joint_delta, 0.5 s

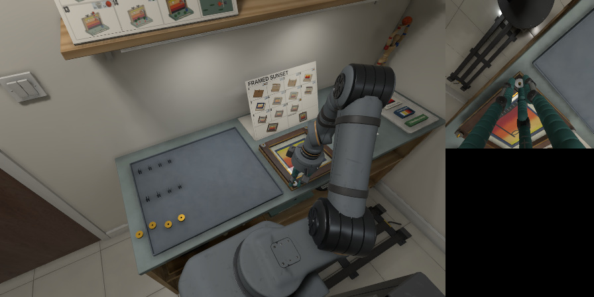R joints 94 -58 41 126 -3 15 -40, 293 -334 50, 0 0 -100, 0 100 0, 22. Torso joints 755. Base. Head -26 50. Camera 9 136 824, 58 -28 -77, -43 -90 0

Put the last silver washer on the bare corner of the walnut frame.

R500500502499500499500512 B500500500 E500500
